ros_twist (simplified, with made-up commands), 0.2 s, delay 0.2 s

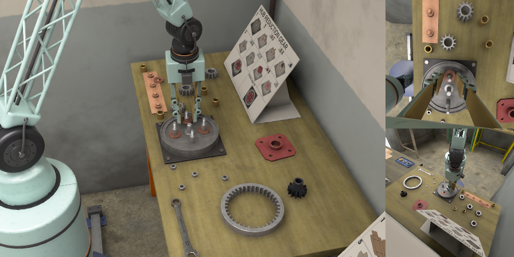R 255 -526 870, 0 0 -100, -9 -100 0, 41. Camera -1043 -289 1938, 74 -15 -65, -21 -98 -1

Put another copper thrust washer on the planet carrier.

twist: {linear: {x: 0.000, y: 0.001, z: -0.024}, angular: {x: 0.00, y: 0.00, z: 0.00}}
gripper: {position: 0.039}
